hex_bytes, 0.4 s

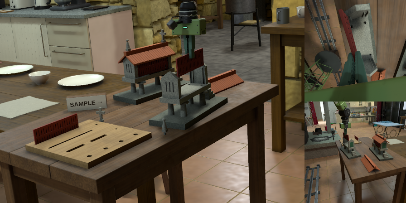R 100 362 1723, -3 100 -7, -83 1 55, 4. Base. Camera 548, -2 28 96, 100 8 0

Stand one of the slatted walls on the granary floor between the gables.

7F9804872800800800FFF800800800
